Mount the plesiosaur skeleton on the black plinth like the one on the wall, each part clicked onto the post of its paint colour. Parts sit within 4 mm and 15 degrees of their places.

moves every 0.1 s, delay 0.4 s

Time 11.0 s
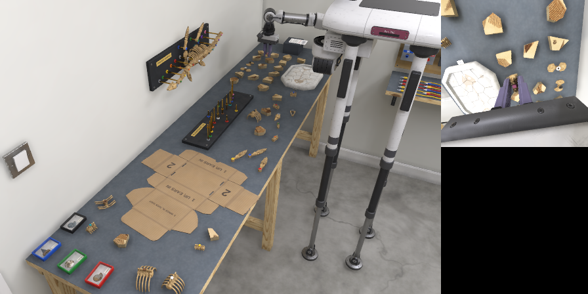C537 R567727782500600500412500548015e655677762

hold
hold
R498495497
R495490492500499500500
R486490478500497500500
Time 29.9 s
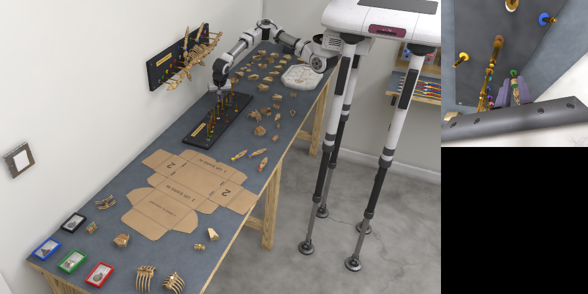C537 R495751692494596526402499482015e557675743

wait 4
R501499500500500500500
hold
hold
hold
R500500500
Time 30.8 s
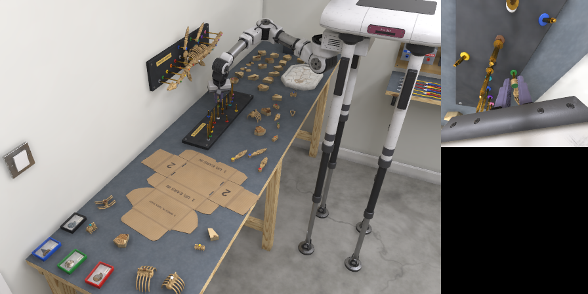C537 R495751692495597525402500481015e558675743

hold
hold
hold
R500500500500500500510
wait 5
R500497500
R501488500
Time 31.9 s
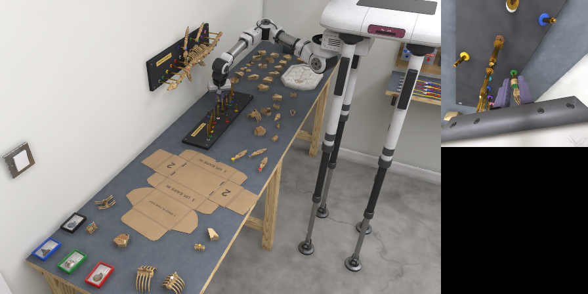C537 R495751692495597525402499481025e557675743

R501476501500500499500
R503461504
R507451509499499500500
R517456522498498500500
R526468536498497499500
R532483548498497499500
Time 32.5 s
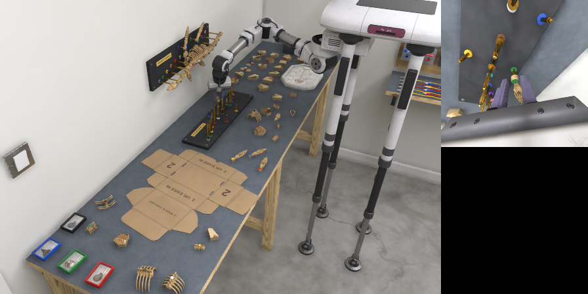C537 R496748692495597525402500481025e558672743

R534494554497496499500
R535501558497496499500
R533505559497496498500
R531508560497496498500
R529510561497495499505e557516520
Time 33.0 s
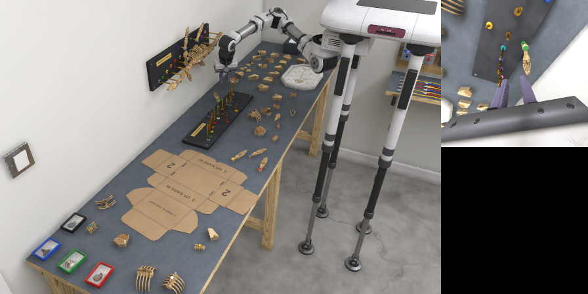C537 R506728706495597522403500478025e575662754

R527511562497496499500e554518516
R525511562497496499500
R523512562497496498500
R522512563497495498500
R521513563497496498500
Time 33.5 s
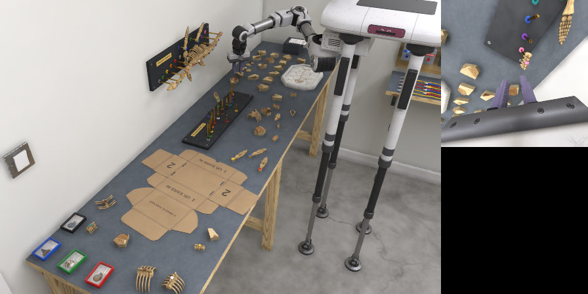C537 R523730736495599516405500470025e606667768

R519513564497496499500
R517513564498496499500
R516514565498495499500
R514514565498495498500
R512514565497496498500
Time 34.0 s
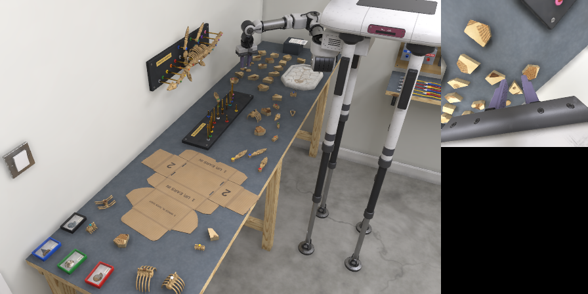C537 R535736768496599509407500463030e627675771

R509514565498496498500
R507515565498496499500
R505515563498496499500
R502515556498496498500
R499514538
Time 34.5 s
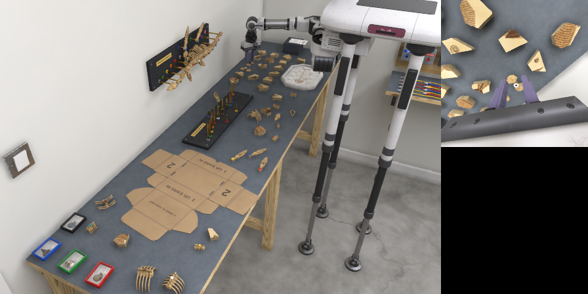C537 R544743801498600503410499456030e631682772

R498512521
R498507508501499500500
R499502503
hold
hold
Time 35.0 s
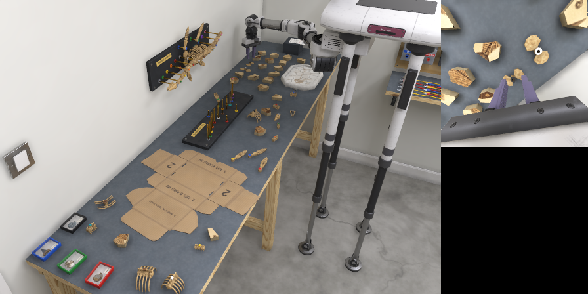C537 R548751830500600499413499450030e617689772

hold
R499501500
R499505500
R499510500
R500514501500499500500
R500515501
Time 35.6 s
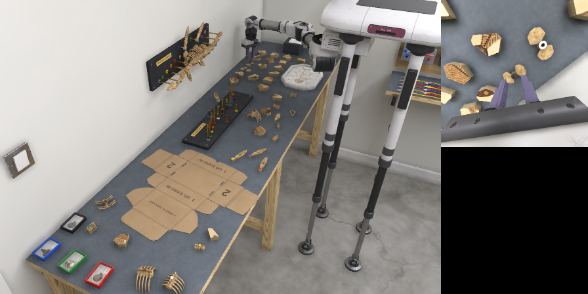C537 R547753832500600499414499450030e615690772

R500514500
R500512500
R500508500
R500504500
hold
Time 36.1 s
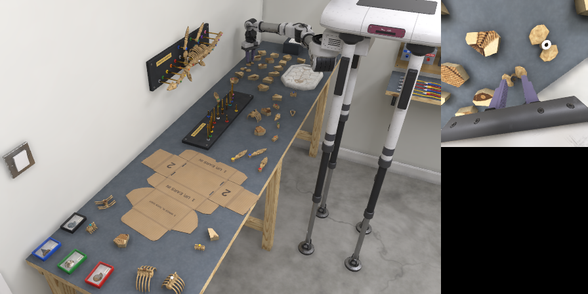C537 R547758832500600500414500449030e614692772

hold
R500500500500500500470
hold
hold
hold
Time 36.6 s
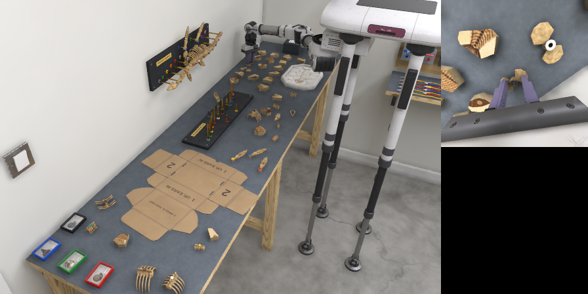C537 R547762832500600500414499449030e614694772

hold
hold
R500495500
R500485500
R500477500
R500475500
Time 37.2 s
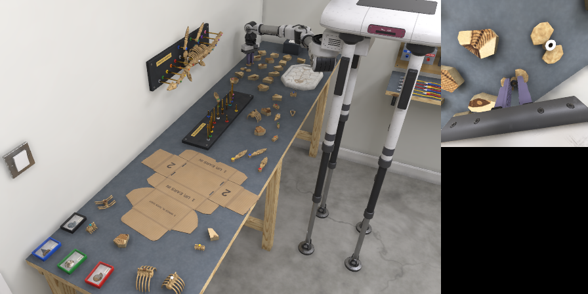C537 R547762832500600500414499449015e614694772

R500481500
hold
hold
hold
R500500500
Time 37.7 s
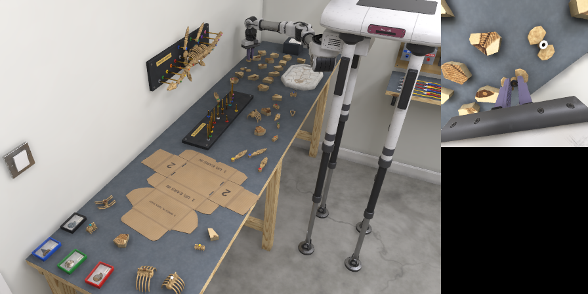C537 R547753832499600500414499449015e614690772

R500499500
R499494496500501500500
R498488490500503500500
R493484474500507500500
R489483457500511500500
R486484444500514500500
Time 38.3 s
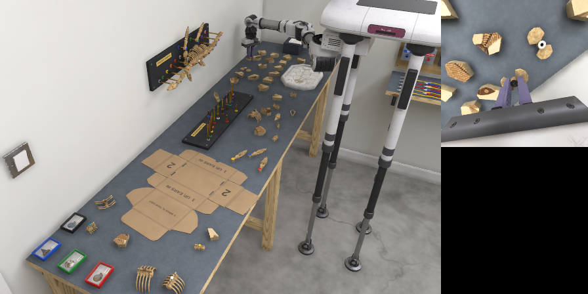C537 R547751832500600500414499449015e614689772

R485484439499516500500
R484485436499517500500e510491499
R484486436499517500500
R484486435499517500500
R484486435499517500500
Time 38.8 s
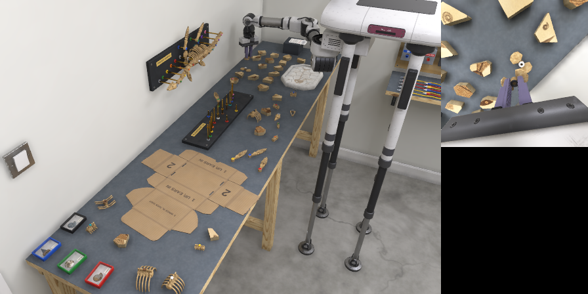C537 R542744814500600500407500464015e621684772

R483486435499517500500
R483487436499517500500
R483488436499517500500
R483487436500517500500
R484487436500517500500
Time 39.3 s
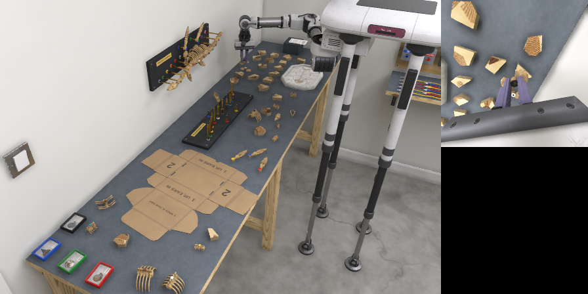C537 R533736781500600500400500493015e623678771

R484488436499517500500
R484489437499517500500
R484488437499517500500
R484489436500517500500
R483490436500517500500
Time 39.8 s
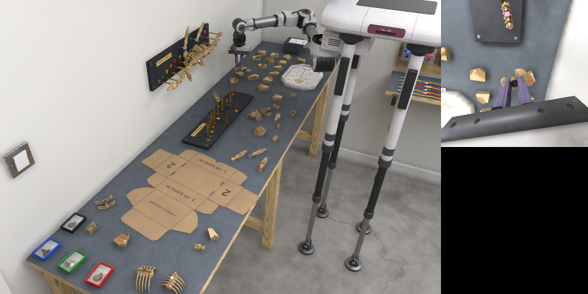C537 R524730748500600499403500523015e613671770

R483491436500517501500e458490481
R484493436499517501500e456501481
R484497437499517500500e455501477
R485503441500516500500e457499474
R488513454500513500500
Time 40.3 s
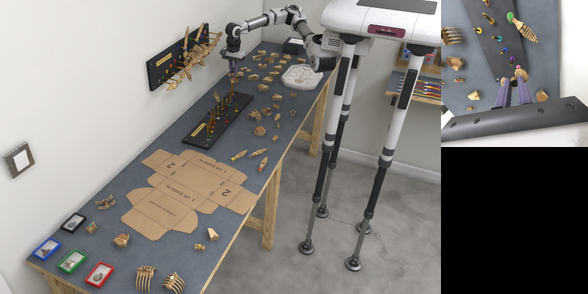C537 R516725719500600499412500548015e594663763

R492523469500509501500
R496526485
R499522495
R500513500
hold
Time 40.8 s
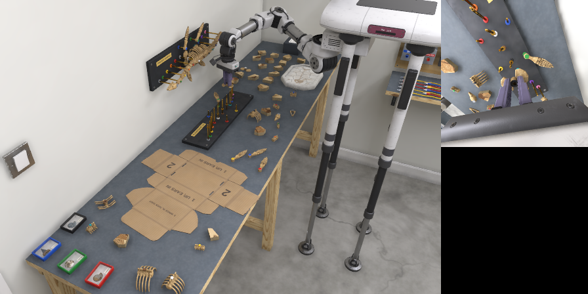C537 R507726688500600499430501572015e573662752

hold
hold
R500501500500501500500
R499503500
R499506499
R500509500
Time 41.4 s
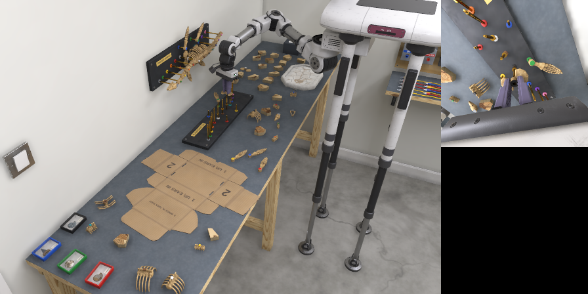C537 R506734685499600499432500573015e569666751

R500513500
R500517500
R500520500
R500520500
R500520500
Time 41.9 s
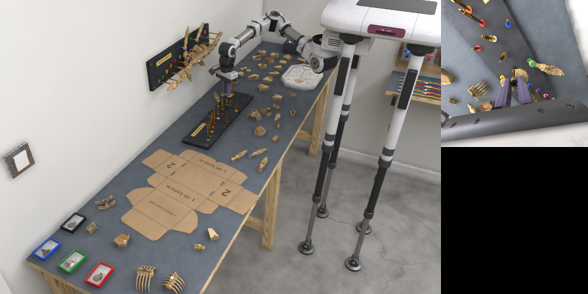C537 R506737685499600499432500574015e568667750

R500519500
R500517499
R500513500
R500513500
R500517500
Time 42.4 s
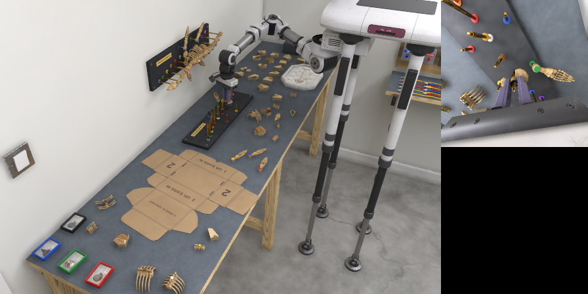C537 R506747685499600499432500574015e567671751

R500518500
R500517500
R500510500
R500503500500500499500
R500500500
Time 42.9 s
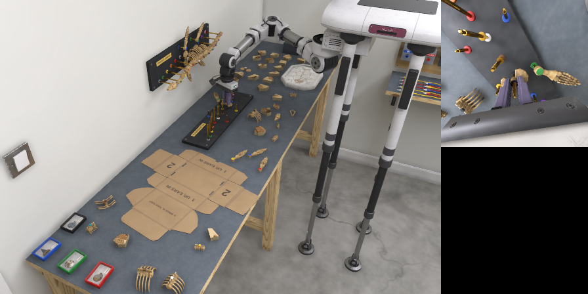C537 R506750685498600499433499574015e566673751

R500497500
hold
hold
hold
hold
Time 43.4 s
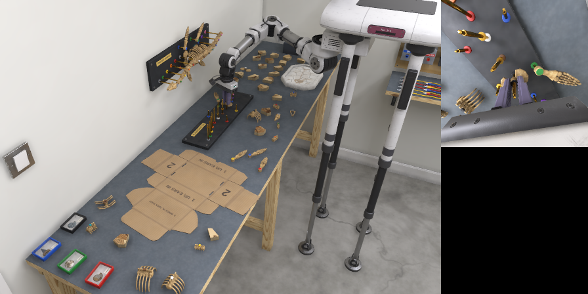C537 R506750685499600499433500574015e566673751

hold
R500500500500500500500
hold
hold
hold
R500500500500500500510
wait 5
R501496500
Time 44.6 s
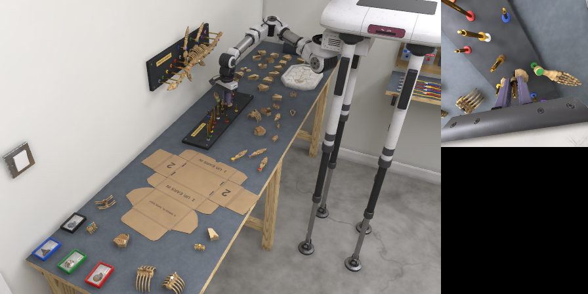C537 R506750685499600499433500574015e566673751

R500487500
R501474502
R503461505
R510455513500501500500
R519460526500503499500
R529471538500504499500
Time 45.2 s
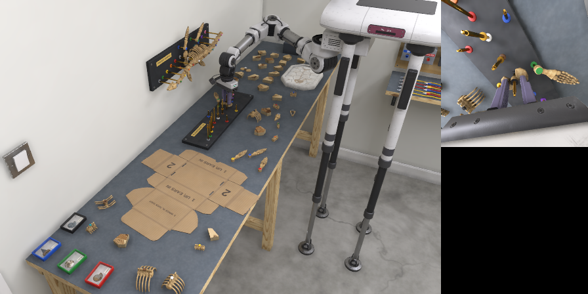C537 R506748685499600499433500574025e567672751

R537484546500505500500
R541493550500505500500
R543499551500505499500
R543502551500505499500
R543504551500505499500
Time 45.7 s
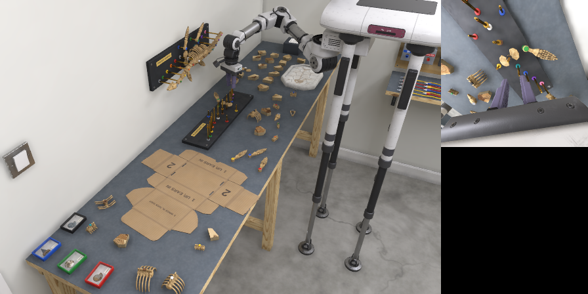C537 R514729695499600499435500576025e580662756

R543505551500506500500
R544506550500506500500
R544508549500505499500
R544508549500505499500e563514495
R545508549501505499511
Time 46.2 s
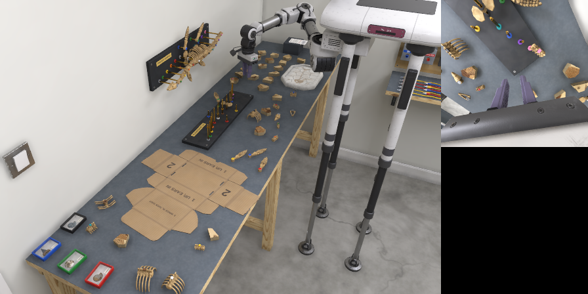C537 R536728720499600499442500582025e613662767

R545508549501505500500
R545509549500505500500
R545509548500506499500
R545509548500506499500
R546510548501505499500
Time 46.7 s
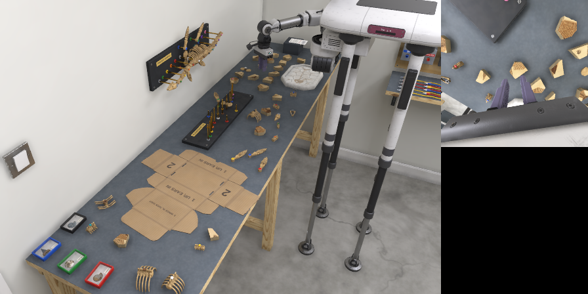C537 R559731745499600499450500587025e648669766

R546510548501505500500
R546510547501505500500
R546510547500505500500
R547510547500505499500
R547510546500505499500
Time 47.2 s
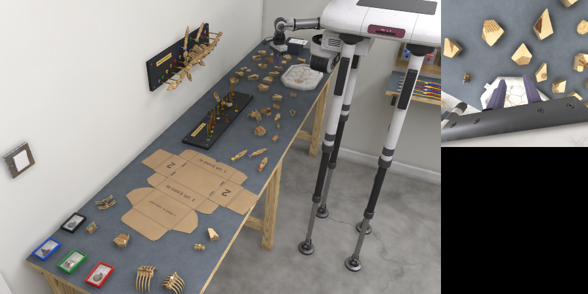C537 R583736770499600499459501591036e672674755

R547510546501506499500
R547510546501506500500
R548510546501505500500
R548510546500505500500
R548510545500505499500
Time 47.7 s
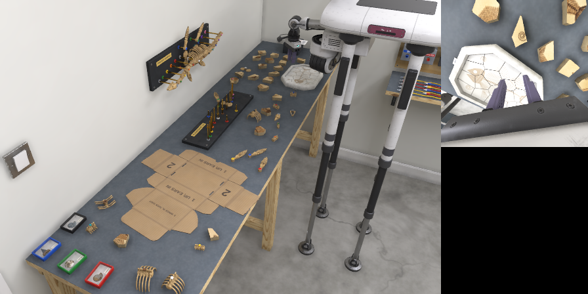C537 R608741793499600499467501594036e685679746

R548510545501505499500
R548510545501505499500
R548511543501505500500
R546510541500505500500
R540508536501504500500
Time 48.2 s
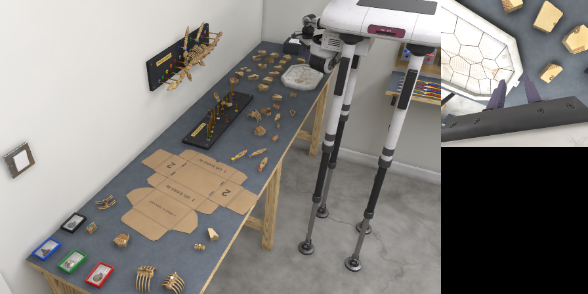C537 R633746816499600499476501597036e687683744

R529506526501503499500
R517504515501502499500
R506501507
hold
hold
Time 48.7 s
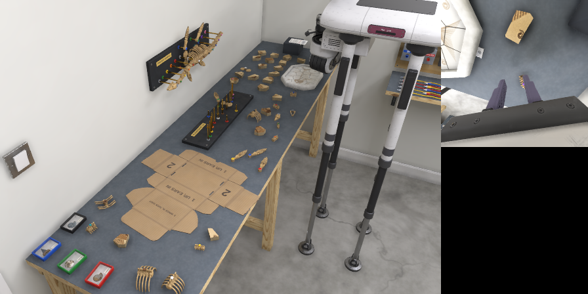C537 R658751836499600499485500599036e682688750

hold
R500506501
R499513502
R499519501
R499520501
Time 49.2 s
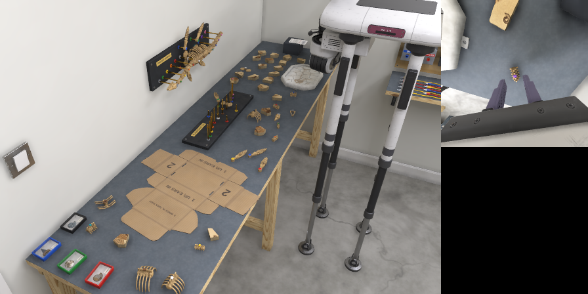C537 R662752840500600500486500599036e679689752

R499518500
R499514500
R500510500
R500506500
hold
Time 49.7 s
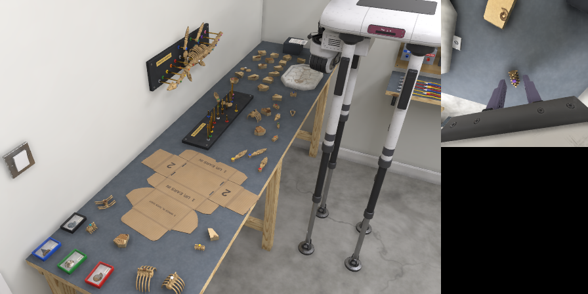C537 R662759841500600500486500599036e679692752

R500502500500500500464
hold
hold
hold
hold
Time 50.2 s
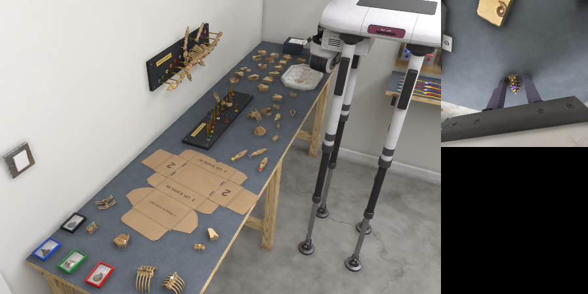C537 R662763841500600500486499599036e679694753

hold
R500500500
R500492500
R500483500
R500475500
R500477500
R500485500
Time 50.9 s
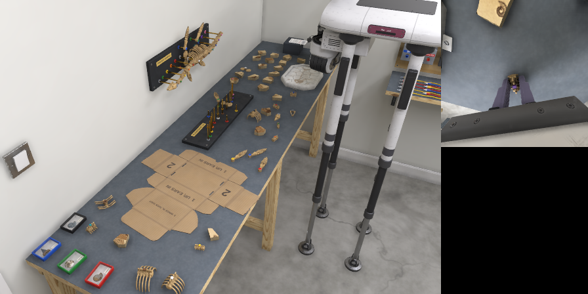C537 R662763841499600500486499599020e679694753

hold
R500499500
hold
R499499500
R497495497
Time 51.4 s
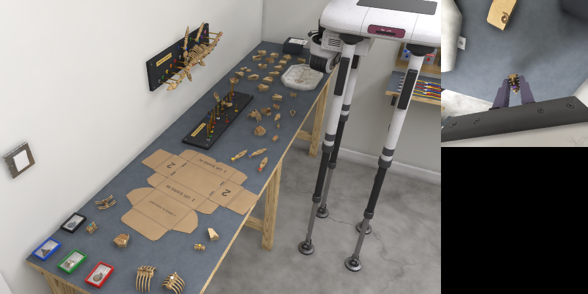C537 R662754841500600500486500599020e679689752

R492490493500498500500
R481486482500494500500e511494491
R468486471499491500500e515494486
R458488462499488500500
R453488459500487501500
R452490456500487501500
